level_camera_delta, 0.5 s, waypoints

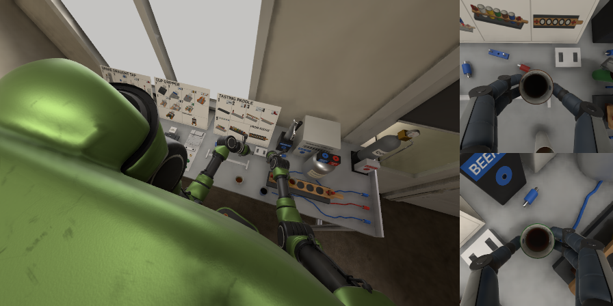R 298 926 407, 38 89 25, 54 0 -84, 40, tips 0 -28 145, 12 29 147, -12 29 146. L 88 850 444, 18 89 42, 92 0 -39, 40, tips 0 29 145, 12 -29 146, -12 -28 146. Base. Camera 990, 0 89 45, 100 0 0

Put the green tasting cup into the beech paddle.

R540420470500500500485t500509498i500493499m500494499 L590490450500514500485t500491498i500507498m500507498 B500499499
